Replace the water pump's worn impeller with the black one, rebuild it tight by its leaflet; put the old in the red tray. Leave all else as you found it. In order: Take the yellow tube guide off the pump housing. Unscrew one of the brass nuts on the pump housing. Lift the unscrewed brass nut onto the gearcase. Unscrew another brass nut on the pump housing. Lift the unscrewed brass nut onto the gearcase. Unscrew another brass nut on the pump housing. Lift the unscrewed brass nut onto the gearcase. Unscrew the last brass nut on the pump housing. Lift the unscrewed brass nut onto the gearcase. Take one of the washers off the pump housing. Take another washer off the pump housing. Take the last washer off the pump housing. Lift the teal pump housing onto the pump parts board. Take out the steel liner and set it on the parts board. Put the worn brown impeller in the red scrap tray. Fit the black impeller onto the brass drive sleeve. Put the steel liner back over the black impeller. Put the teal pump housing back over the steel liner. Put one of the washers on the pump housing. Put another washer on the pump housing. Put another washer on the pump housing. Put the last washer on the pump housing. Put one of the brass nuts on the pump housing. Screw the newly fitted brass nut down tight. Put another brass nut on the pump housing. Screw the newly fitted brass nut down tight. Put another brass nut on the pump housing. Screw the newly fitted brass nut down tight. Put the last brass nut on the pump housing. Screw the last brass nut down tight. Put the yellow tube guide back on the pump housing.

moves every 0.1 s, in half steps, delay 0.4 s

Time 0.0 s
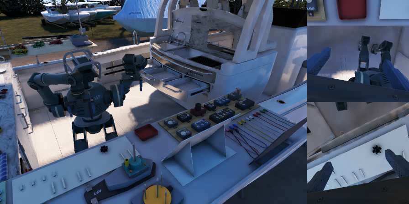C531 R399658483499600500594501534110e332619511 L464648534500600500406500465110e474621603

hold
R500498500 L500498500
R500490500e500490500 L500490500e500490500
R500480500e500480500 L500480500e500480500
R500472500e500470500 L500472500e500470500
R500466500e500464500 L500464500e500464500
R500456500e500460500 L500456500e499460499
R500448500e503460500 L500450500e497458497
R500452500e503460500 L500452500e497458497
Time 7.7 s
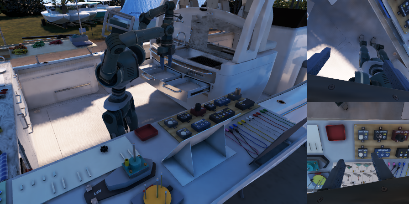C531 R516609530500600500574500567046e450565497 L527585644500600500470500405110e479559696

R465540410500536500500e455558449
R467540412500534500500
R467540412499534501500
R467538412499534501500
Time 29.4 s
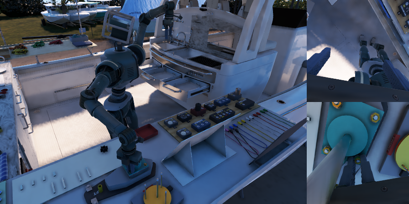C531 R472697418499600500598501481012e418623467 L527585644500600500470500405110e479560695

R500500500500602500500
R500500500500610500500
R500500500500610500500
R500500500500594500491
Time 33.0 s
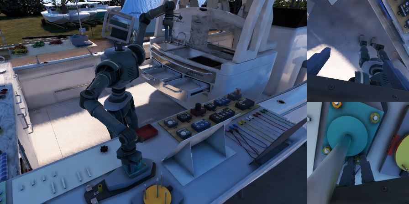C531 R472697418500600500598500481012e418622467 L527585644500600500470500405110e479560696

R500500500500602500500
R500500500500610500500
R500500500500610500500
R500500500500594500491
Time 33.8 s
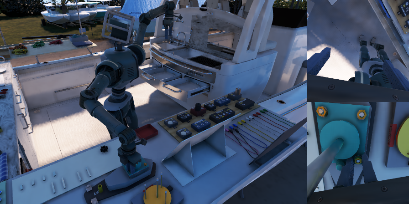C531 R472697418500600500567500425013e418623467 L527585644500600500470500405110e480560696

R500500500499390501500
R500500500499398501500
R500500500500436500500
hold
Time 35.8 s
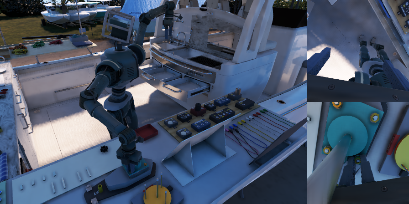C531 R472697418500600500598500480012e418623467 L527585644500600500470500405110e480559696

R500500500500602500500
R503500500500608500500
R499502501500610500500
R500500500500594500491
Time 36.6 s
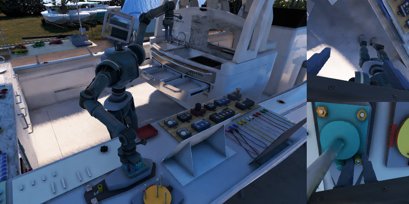C531 R472697418500600499567500426013e418623467 L527585644500600500470500405110e480559696

R500500500499390501500
R500500500499406501510
R500500500500484500506
R500500500500566500500
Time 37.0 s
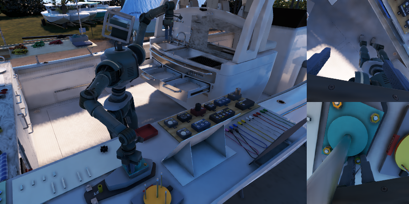C531 R472697418500600500598500480012e418623467 L527585644500600500470500405110e480559696

R500500500500602500500
R500500500501610499500
R500500500501610499500e503492500 Le500500500
R500500500500594500491
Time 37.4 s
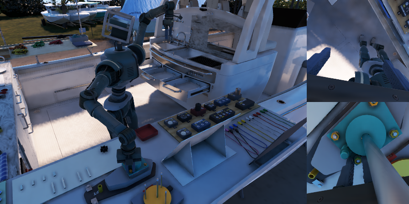C531 R472697418499600499600500495018e418623467 L527585644500600500470500405110e480559696

R501498499500516500500
R499500501500434500500
R499500501500398500500
R500500500499390501496
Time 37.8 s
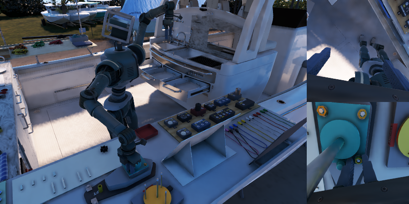C531 R472697418500600500567500425013e418623467 L527585644500600500470500405110e480559696

R500500500499390501500
R500500500500406500510
R500500500500484500506
R500500500500566500500
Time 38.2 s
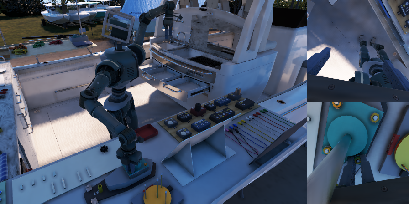C531 R472697418500600500598500480012e418623467 L527585644500600500470500405110e480559696

R500500500500602500500
R500500500500610500500
R500500500501610499500
R500500500501594499491
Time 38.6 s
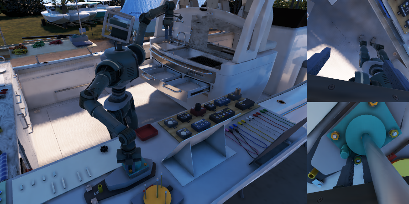C531 R472697418500600499600500495018e418623467 L527585644500600500470500405110e480559696

R500500500500516500500
R500500500499434501500
R499500501500398500500e501494499
R500500500500390500496
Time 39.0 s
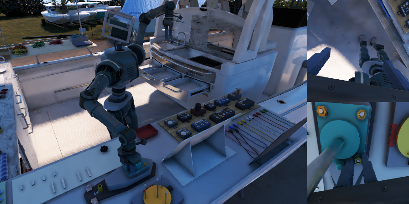C531 R472697418500600500567500425013e418623467 L527585644500600500470500405110e480559696

R500500500500390500500
R500500500500406500510
R500500500500484500506
R500500500500566500500
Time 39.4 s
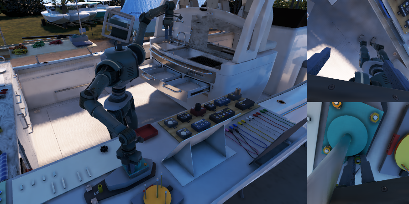C531 R472697418500600500598500481012e418623467 L527585644500600500470500405110e480558696

R499500501500602500500
R500500500500610500500
R500498500500610500500
R500498500500594500491
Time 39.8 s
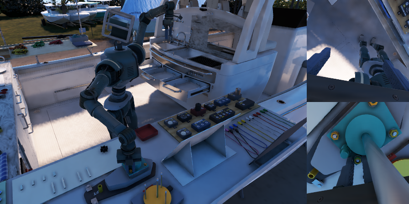C531 R472697418500600500600500495018e418623467 L527585644500600500470500405110e480559696

R500500500500516500500
R499500501500434500500
R499500501500398500500
R500500500500390500496
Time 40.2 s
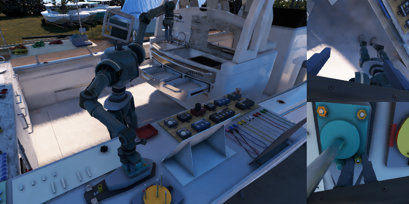C531 R472697418500600500567500426013e418623467 L527585644500600500470500405110e480559696

R500500500500390500500e503494500 Le500502500
R500500500499406501510
R500500500500484500506
R500502500500566500500
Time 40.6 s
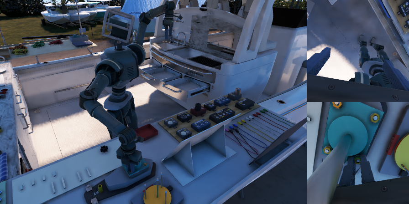C531 R472697418500600500598500481012e418624467 L527585644500600500470500405110e480559696

R500500500500604500500
R500498500500610500500
R500500500500610500500
R500502500500594500491
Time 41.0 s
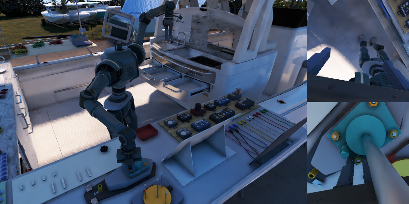C531 R472697418500600500600500495018e418623467 L527585644500600500470500405110e480559696

R500500500500516500500
R497500500500434500500
R497500500500398500500
R499500499500390500496
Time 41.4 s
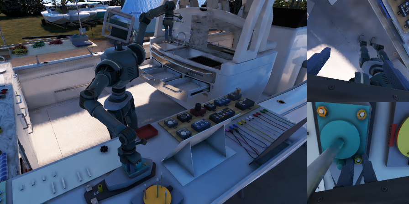C531 R472697418499600499567500425013e418623467 L527585644500600500470500405110e480559696

R500500500500390500500
R500500500499398501500
R500500500500436500500
R500500500500478500500
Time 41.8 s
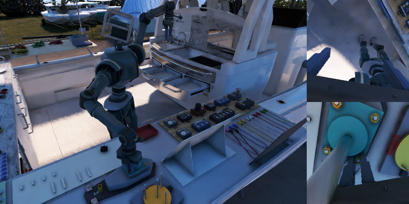C531 R472697418500600500598500481012e418623467 L527585644500600500470500405110e480559696

hold
hold
R500500500500548500510
R500500500500594500506
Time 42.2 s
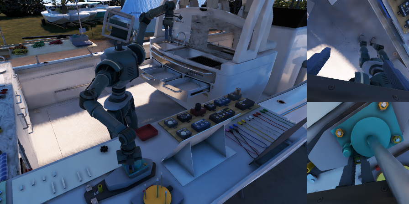C531 R472697418499600500596501529012e418624467 L527585644500600500470500405110e480559696

R500500500500608500500
R501500499500608500500
R500500500501610499500
R500500500501594499491
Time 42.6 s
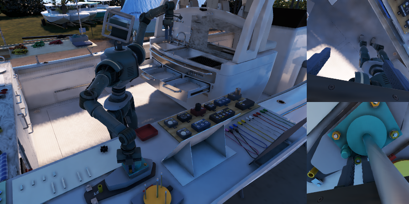C531 R472697418499600500600501495022e418624467 L527585644500600500470500405110e480559696

R500500500500516500500
R499500501499434501500
R499500501500398500500
R499500501500390500496
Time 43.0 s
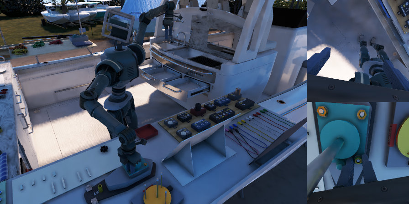C531 R472697418500600500567500425013e418624467 L527585644500600500470500405110e480559696

R500500500500390500500
R500500500500406500510
R500500500500484500506
R500500500500566500500
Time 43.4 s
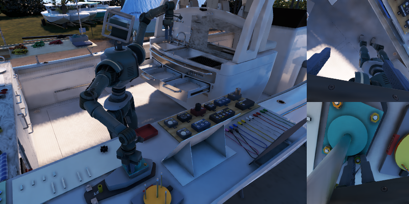C531 R472697418500600500598500481012e417624467 L527585644500600500470500405110e480559696

R500500500500602500500
R500500500500610500500e499494499
R500500500500610500500
R501498501500594500491
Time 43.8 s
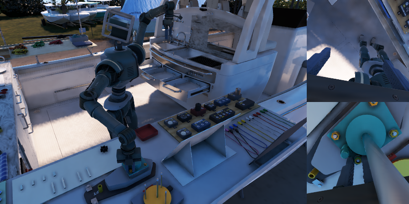C531 R472697418500600500600500495018e417624467 L527585644500600500470500405110e480559696

R500500500500516500500
R499500501500434500500
R499500501500398500500
R499500501500392500496
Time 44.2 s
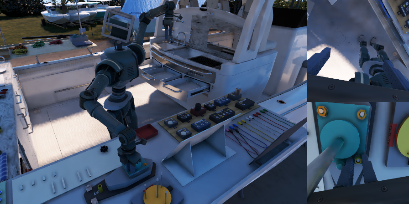C531 R472697418499600500567500426013e418624467 L527585644500600500470500405110e480559696

R500500500500390500500
R500500500500406500510
R500500500500484500506
R500500500500566500500
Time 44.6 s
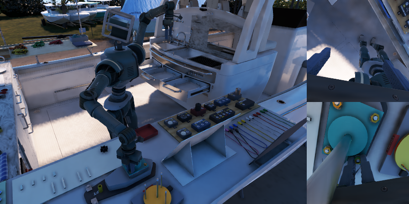C531 R472697418500600500598500480012e417624467 L527585644500600500470500405110e480559696

R500500500500602500500
R500500500500608500500
R500500500500610500500e501496499
R500500500500594500491
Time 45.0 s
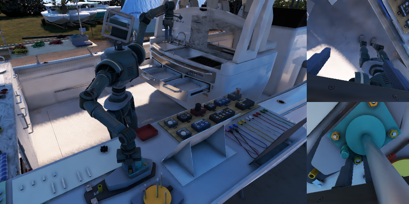C531 R472697418500600500600500495018e417624467 L527585644500600500470500405110e480559696

R500500500500516500500
R499500501500434500500
R499500501500398500500
R499500501500390500496
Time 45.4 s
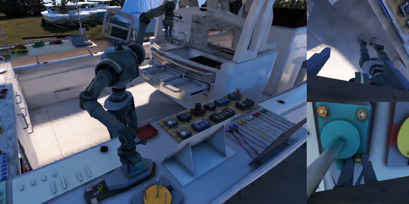C531 R472697418500600499567500426013e418624467 L527585644500600500470500405110e480558696

R500500500500390500500
R500500500499406501510
R500500500500484500506
R500500500500566500500
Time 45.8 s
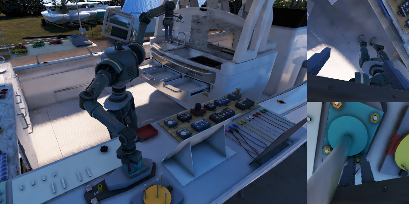C531 R472697418500600500598500481012e417624467 L527585644500600500470500405110e480558696

R500500500500602500500
R500500500500610500500
R500500500501610499500e504494496
R501500501501594499491
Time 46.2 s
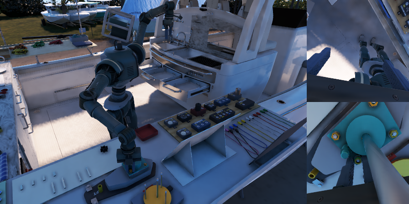C531 R472697418500600499600500495018e417624467 L527585644500600500470500405110e480558696

R501498499500518500500
R499500501500434500500
R499500501500396500500
R499500501499390501496
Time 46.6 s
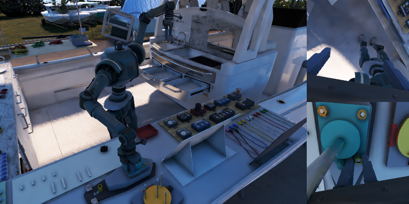C531 R472697418500600500567500425013e418624467 L527585644500600500470500405110e480558696

R500500500499390501500
R500500500500406500510
R500500500500484500506
R499500499500566500500
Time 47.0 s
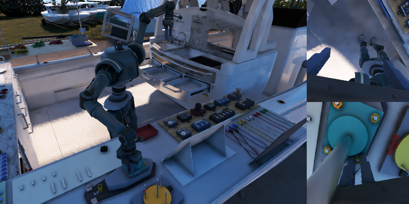C531 R472697418500600499598500481012e417624467 L527585644500600500470500405110e480558696

R500500500500602500500
R500500500500610500500
R500500500501610499500
R500500500501594499491
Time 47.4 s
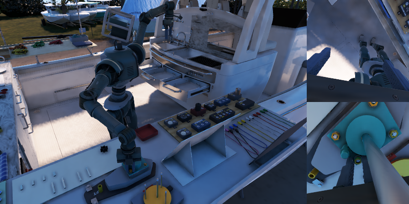C531 R472697418500600499600500495018e417624467 L527585644500600500470500405110e480558696

R500500500500518500500
R499500501499434501500
R499500501499396501500
R499500501500390500496
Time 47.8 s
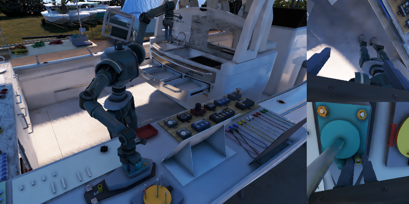C531 R472697418500600500567500426013e417624467 L527585644500600500470500405110e480558696

R500500500501392501500e503496497
R500500500501406501510
R500500500500482500506
R500500500500566500500
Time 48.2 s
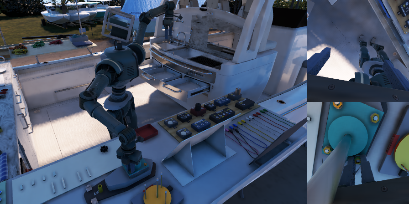C531 R472697418500600499598500481012e417624467 L527585644500600500470500405110e480558696

R500498500500604500500
R500500500500610500500
R500500500500610500500
R500500500500594500491
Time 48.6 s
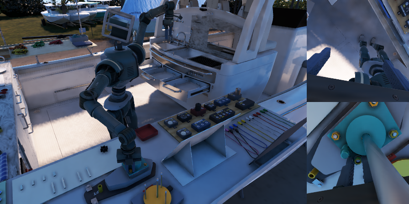C531 R472697418500600500600500495018e417624467 L527585644500600500470500405110e480559696

R500500500500516500500
R499500501500434500500
R499500501500398500500
R499500501500390500496
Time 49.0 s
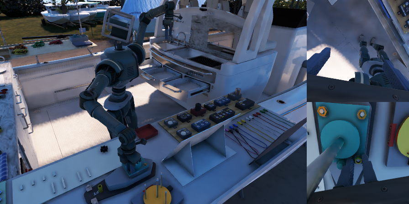C531 R472696418500600499567500425013e417624467 L527585644500600500470500405110e480559696

R500500500500390500500e500496497
R500500500499398501500
R500496500499438501500
R500494500500478500500
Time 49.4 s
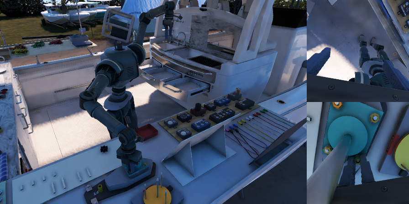C531 R472696418500600500598500481012e417624467 L527585644500600500470500405110e480559696

hold
hold
hold
R496484498500508500500
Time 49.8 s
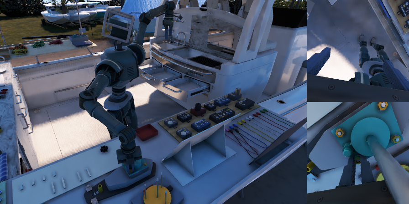C531 R472696418500600499596500529012e417624467 L527585644500600500470500405110e480559696

R489474494500516500500
R470488484500524500500
R452512473501530501500
R452534470501532501500
R463544474500532500500
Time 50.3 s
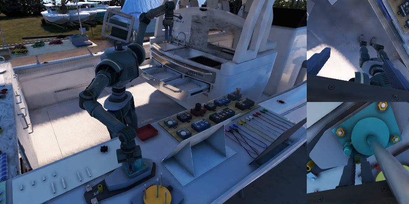C531 R471693418500600499597500526012e416623467 L527585644500600500470500405110e480559696

R478542482499528499500
R489534491500522500500
R495526497500514500500
R500516500
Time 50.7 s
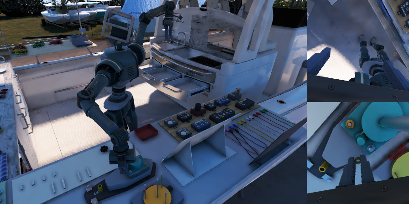C531 R462697412499600500600501503012e415624467 L527585644500600500470500405110e480559696

R500510500
R501504499500500500510
R500502500500500500508
hold
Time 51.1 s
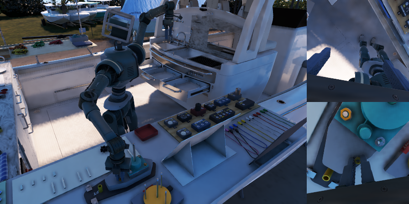C531 R460704410500600500599500489012e417626467 L527585644500600500470500405110e480559696

R500500500
hold
hold
R501490501500502500500
